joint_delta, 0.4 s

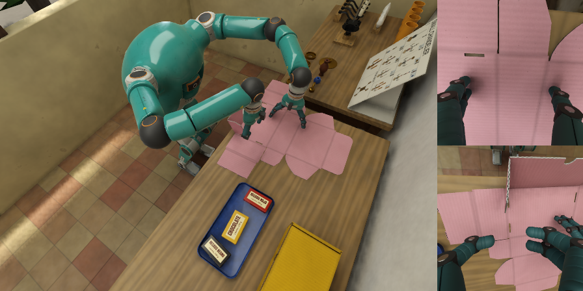R joints 129 67 -78 99 111 -86 -30, 526 -125 106, 0 17 -99, -1 99 17, 46, tips 0 -32 129, 12 31 131, -12 31 131. L joints 125 41 -84 68 -80 88 54, 614 57 16, 0 0 -100, 100 0 0, 126, tips 0 75 146, 12 -74 147, -12 -74 147. Torso joints 322. Base. Camera 715 -604 785, -32 43 -84, 85 52 -6

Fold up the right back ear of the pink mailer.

R463446465300466499336501t500500500i500500500m500500500 L492500494507492490500492t500493503i500506502m500507503 B500500500
